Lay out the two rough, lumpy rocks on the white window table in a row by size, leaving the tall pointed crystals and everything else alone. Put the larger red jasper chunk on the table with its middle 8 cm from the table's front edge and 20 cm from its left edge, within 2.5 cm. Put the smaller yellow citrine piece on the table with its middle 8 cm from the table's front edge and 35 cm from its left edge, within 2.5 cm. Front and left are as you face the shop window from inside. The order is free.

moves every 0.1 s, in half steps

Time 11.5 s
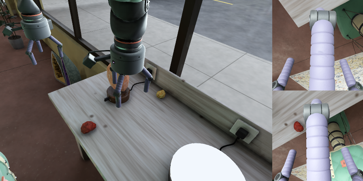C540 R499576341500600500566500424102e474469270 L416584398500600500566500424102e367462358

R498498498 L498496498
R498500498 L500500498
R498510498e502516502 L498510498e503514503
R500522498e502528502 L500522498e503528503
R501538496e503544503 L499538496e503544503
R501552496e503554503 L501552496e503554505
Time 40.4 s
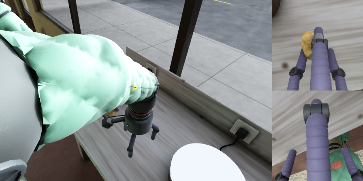C540 R509619329500600500566500425102e477511262 L480633369541587526582477448042e396517348

L374528460
L392536468500500502500e434510482
L422546475e460522487
L448550483e483530494
L472544490
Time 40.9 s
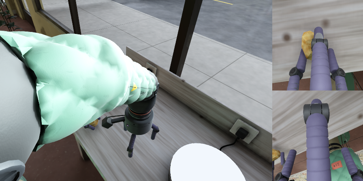C540 R509619329500600500566500425102e477511262 L462641364541588526582477448042e384519344

L486532497500500500500
L494518499
hold
hold
hold
hold
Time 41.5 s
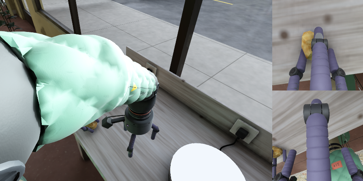C540 R509619329500600500566500425102e477511262 L462645363541588526582477448042e384522344

hold
L498498500500500500540
L498498500500500500540
L498498500500500500540
L500498500500500500540
L500498498500500500540
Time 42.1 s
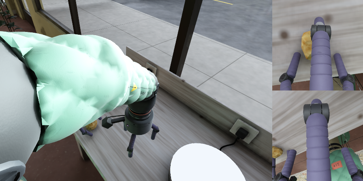C540 R509619329500600500566500425102e477511262 L462645364541588526582477448082e384522344

L500498498500500500526
hold
hold
L498496500
hold
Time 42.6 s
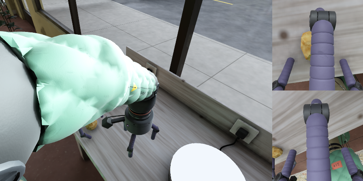C540 R509619329500600500566500425102e477511262 L462645363541588526582477448101e384522344

L498494500
L498486500
L498470498
L498444498
L498418498
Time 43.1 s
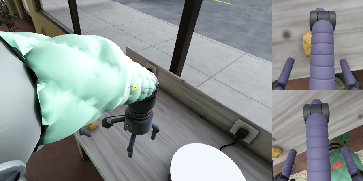C540 R509619329500600500566500425102e477511262 L462640363541588526582477448102e383519343

L491396494
L480386489
L471390481
L466402478500500500500
L470424479
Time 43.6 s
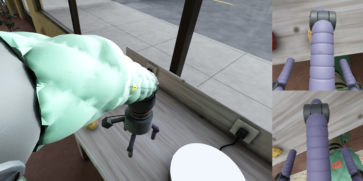C540 R509619329500600500566500425102e477511262 L457620361541587526582477448101e372505340

L475446484
L484468490
L491484494
hold
hold
hold
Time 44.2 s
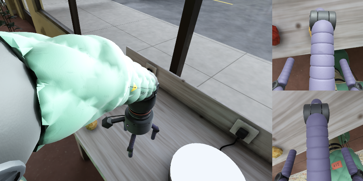C540 R509619329500600500566500425102e477511262 L455615359541588526582477448101e367502338

hold
hold
L500498500
hold
hold
L500498500
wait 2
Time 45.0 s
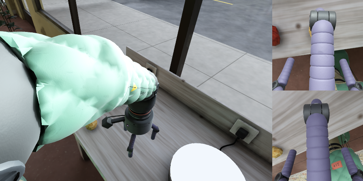C540 R509619329500600500566500425102e477511262 L455615360541588526582477448101e367502338

hold
hold
hold
hold
hold
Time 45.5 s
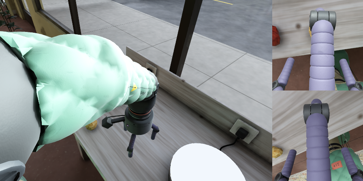C540 R509619329500600500566500425102e477511262 L455615360541588526582477448102e367502338

done
